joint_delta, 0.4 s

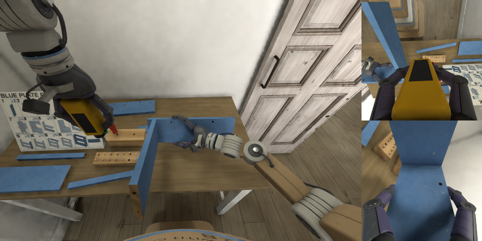R joints 21 15 -34 83 -32 -2 43, 476 7 182, 49 84 -21, 41 -2 91, 103, tips 0 -61 146, 0 58 146. L joints 132 27 -102 111 -84 38 83, 331 200 400, -3 0 -100, 0 100 0, 35, tips 0 26 145, 0 -26 146. Torso joints 606. Base. Camera 96 -2 674, 66 -2 -75, -4 -100 0

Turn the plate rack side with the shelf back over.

R532488523451326418781485t500546496i500436484 L501500500499499501499485t500463481i500552469 B500500500
